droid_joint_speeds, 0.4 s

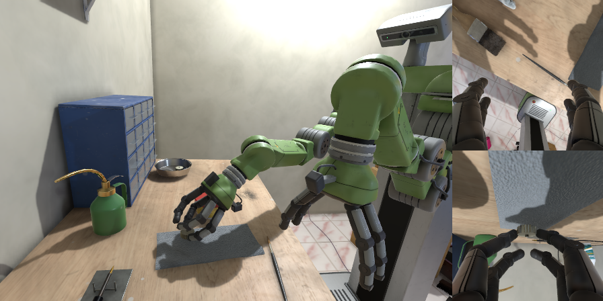R joints -37 67 2 31 151 57 91, 767 269 50, 72 33 -61, -42 91 0, 27, tips 18 -22 146, 18 21 146, -18 12 144, -18 -13 144. L joints 28 25 93 5 75 -164 164, 524 434 126, 8 4 -100, 46 -89 0, 126, tips 18 74 147, 18 -74 147, -18 -74 147, -18 74 147. Torso joints 575. Camera 739 729 376, -12 -95 -29, -99 11 5

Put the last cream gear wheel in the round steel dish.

[0.00, 0.02, 0.05, 0.01, -0.01, 0.09, -0.05, 0.90, 0.000, 0.000, 0.000, 0.000, 0.000, 0.000, 0.000, 0.000, 0.000, 0.000, 0.000, 0.000, 0.00, 0.00, 0.00, 0.00, 0.00, 0.00, 0.00, 0.00, 0.000, 0.000, 0.000, 0.000, 0.000, 0.000, 0.000, 0.000, 0.000, 0.000, 0.000, 0.000, 0.000]
